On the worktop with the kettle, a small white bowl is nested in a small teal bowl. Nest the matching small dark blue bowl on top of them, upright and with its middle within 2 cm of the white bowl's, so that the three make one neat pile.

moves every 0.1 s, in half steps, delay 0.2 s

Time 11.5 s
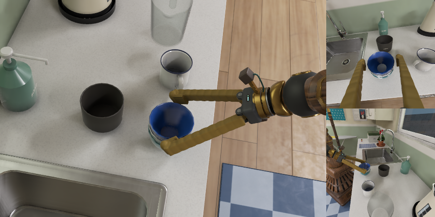C554 R525722400419557512515500599127

R519480497
R529466497
R539450496
R552436494
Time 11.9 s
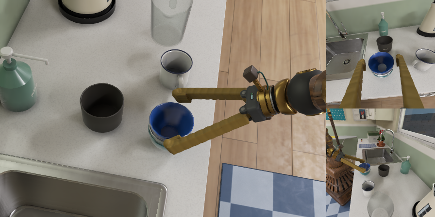C554 R529716399419558512515500599134

R558428491
R558430491
R552436492
R544448493
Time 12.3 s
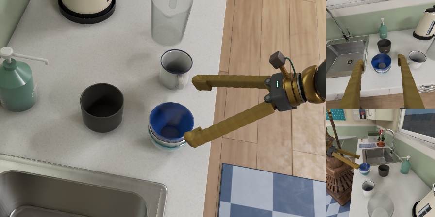C554 R539703398419557513515500599140

R535460496
R525474496
R519484497
R510492500
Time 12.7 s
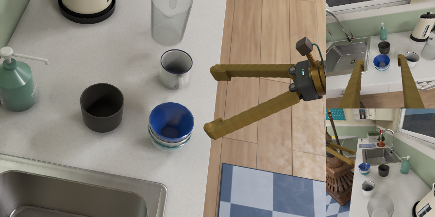C554 R546694397419558512515500599140

R506498501
hold
hold
hold
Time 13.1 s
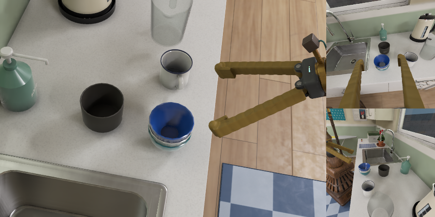C554 R547692397419558512515500599140

hold
hold
hold
hold
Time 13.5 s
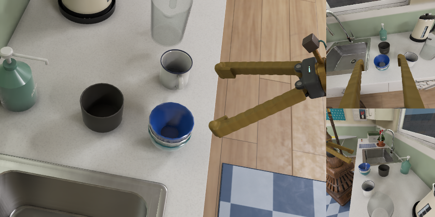C554 R547692397419558512515500599140

hold
hold
hold
hold
